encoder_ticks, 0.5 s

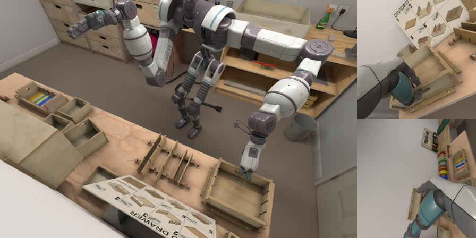R joints 70 -21 -4 132 -11 -91 96, 731 -37 539, 72 69 8, 67 -67 -32, 119, tips 21 -14 152, 30 130 154, 6 130 155. L joints 105 104 -93 106 55 -46 42, 524 762 86, -5 14 -99, -91 -42 -2, 10, tips 21 -40 153, 32 -69 155, 5 -72 155. Torso joints 420. Base. Camera 982 757 849, -46 -44 -77, -71 70 3
2847,1804,1998,3546,1927,1009,3135,119,21,-14,152,30,130,154,6,130,155,3239,3230,985,3259,2678,1529,2530,10,21,-40,153,32,-69,155,5,-72,155,420,0,0,2048

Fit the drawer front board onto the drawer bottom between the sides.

2854,1804,1998,3544,1926,1005,3136,119,21,-14,152,30,130,154,6,130,155,3253,3243,1020,3268,2710,1488,2491,10,22,-42,153,30,-73,155,6,-76,155,417,0,0,2048
